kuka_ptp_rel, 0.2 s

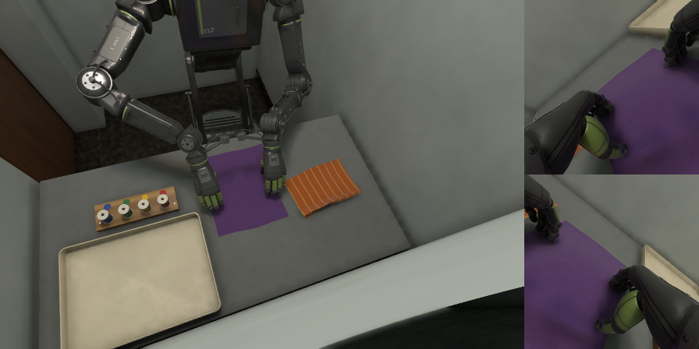R joints 71 37 -96 92 -144 48 -109, 569 -125 797, 6 9 -99, 99 14 7, 67, tips 16 2 124, 21 84 126, 4 84 125, -12 85 122, -28 87 109. L joints 33 12 -40 91 7 -75 41, 559 60 797, 6 -7 -100, -100 2 -6, 66, tips 16 -3 124, 21 -84 125, 4 -84 125, -13 -85 121, -28 -87 109. Torso joints 401. Base. Camera 951 -136 1703, -42 19 -89, 25 97 9

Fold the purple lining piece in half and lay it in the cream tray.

R: PTP_REL {A1 0.52, A2 -1.33, A3 -0.02, A4 -3.11, A5 1.76, A6 -1.32, A7 -1.79}
R: GRIP(48.9)
R: SET_thumb({thumb_x 0.5, thumb_y 3.7, thumb_z 0.1})
L: PTP_REL {A1 1.47, A2 -0.63, A3 0.30, A4 -2.81, A5 0.63, A6 1.22, A7 -0.79}
L: GRIP(49.9)
L: SET_thumb({thumb_x -0.5, thumb_y -2.6, thumb_z -0.2})
